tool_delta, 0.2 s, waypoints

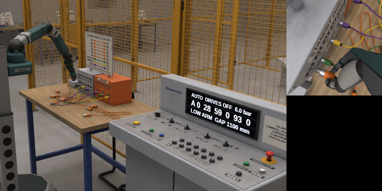R -601 843 3396, -12 65 75, 38 73 -57, 7, tips 16 30 124, 16 60 125, 7 46 62. Base. Camera 1824, 0 28 96, 100 -2 0

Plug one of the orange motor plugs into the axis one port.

R504501502501503500493t502511497i502488496m500500500
